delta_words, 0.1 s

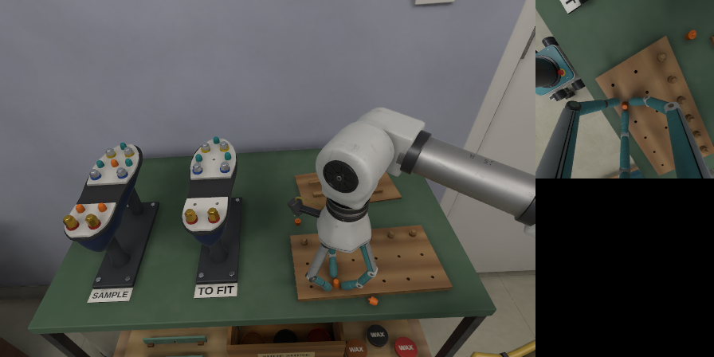R 93 566 328, 0 100 0, 84 0 54, 21, tips 0 -17 199, 15 8 200, -15 9 200. Base. Camera 590, -4 67 74, 100 6 0

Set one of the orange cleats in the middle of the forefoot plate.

R right 0 close 5t500503500i497498500m503498500 B500500500
